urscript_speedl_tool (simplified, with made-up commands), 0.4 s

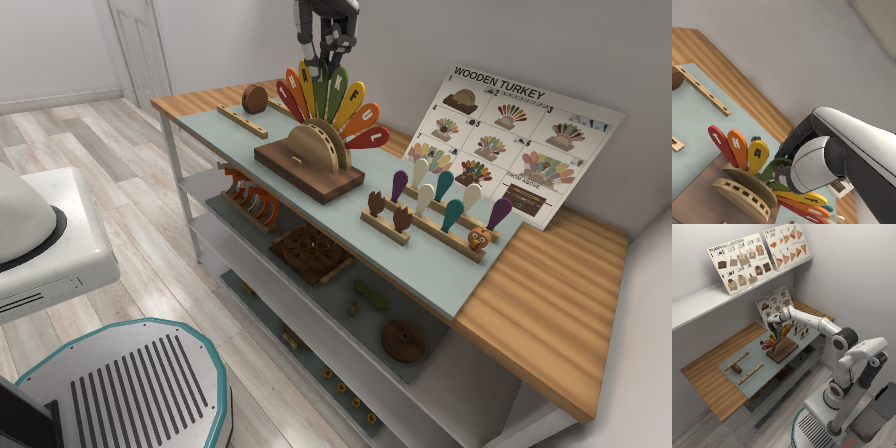R -14 186 751, 10 99 -6, 61 -2 79, 5, tips 22 53 177, 29 80 178, 6 78 178, -14 57 94, -31 56 85. Base. Camera 1297, 8 65 76, 99 -12 0

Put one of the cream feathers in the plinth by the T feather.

speedl(in_tool([0.000, 0.002, -0.020, 0.00, 0.00, 0.00]), a=5)
rq_move(211)
set_thumb([0.000, -0.020, 0.000])
set_index([0.007, 0.020, 0.000])
set_middle([0.005, 0.022, 0.000])
set_ring([0.000, 0.000, 0.000])
set_little([0.000, 0.000, 0.000])
set_base([0.000, 0.000, 0.000])
